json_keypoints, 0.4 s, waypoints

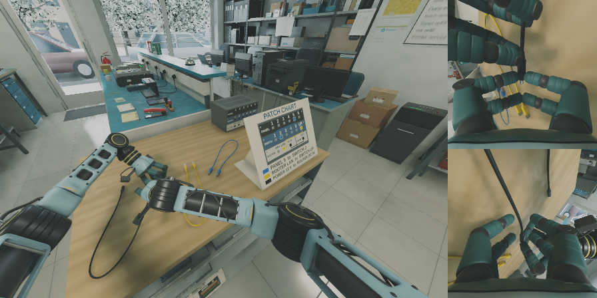R 478 268 898, 51 55 -66, 14 70 70, 23, tips 18 -19 131, 19 19 131, -19 19 131, -19 -19 131. L 543 249 883, -17 -69 -71, 17 69 -71, 5, tips 19 9 108, 19 -12 108, -19 -6 107, -19 6 107. Base. Camera 141 4 1356, 80 2 -60, 2 -100 0
{"right": {"points": [417.4, 202.1, 977.3, 475.1, 253.2, 882.9, 481.2, 283.3, 912.6], "thumb": [18.3, -19.5, 131.3], "index": [18.6, 19.5, 130.9], "middle": [-18.6, 19.1, 131.1], "ring": [-18.6, -19.2, 131.3]}, "left": {"points": [563.5, 331.7, 967.8, 545.3, 258.1, 873.9, 541.0, 240.8, 891.7], "thumb": [18.6, 9.4, 108.2], "index": [18.6, -12.0, 108.4], "middle": [-18.6, -6.2, 107.0], "ring": [-18.6, 6.2, 107.1]}, "base": [0.0, 0.0, 0.000]}

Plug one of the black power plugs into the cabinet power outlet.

{"right": {"points": [422.1, 207.4, 969.6, 480.6, 258.5, 875.6, 486.4, 288.6, 905.4], "index": [18.6, 19.8, 131.0], "middle": [-18.6, 19.4, 131.2], "ring": [-18.6, -19.6, 131.4]}, "left": {"points": [563.2, 331.6, 967.9, 544.6, 256.2, 875.9, 541.1, 242.4, 890.1], "thumb": [18.7, 7.0, 106.4], "index": [18.6, -6.9, 105.4], "middle": [-18.6, -4.0, 105.3], "ring": [-18.6, 4.1, 105.3]}, "base": [-0.1, -0.1, 0.000]}
